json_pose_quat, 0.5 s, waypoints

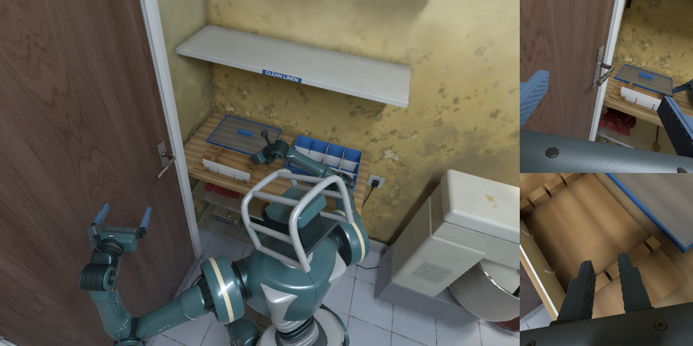R 611 -150 109, 65 21 -73, 31 -95 1, 24. L 326 395 344, 90 -44 -7, -44 -90 -5, 110. Base. Camera -285 297 1066, 61 -32 -73, -42 -91 5
{"right": {"position": [0.611, -0.150, 0.109], "rotation": [0.055, -0.918, -0.149, -0.362], "gripper": 0.024}, "left": {"position": [0.326, 0.395, 0.344], "rotation": [0.138, 0.709, -0.181, 0.668], "gripper": 0.110}, "base": [0.000, 0.000, 0.000]}

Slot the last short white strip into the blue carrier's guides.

{"right": {"position": [0.644, -0.018, 0.100], "rotation": [0.133, -0.863, -0.349, -0.341]}}
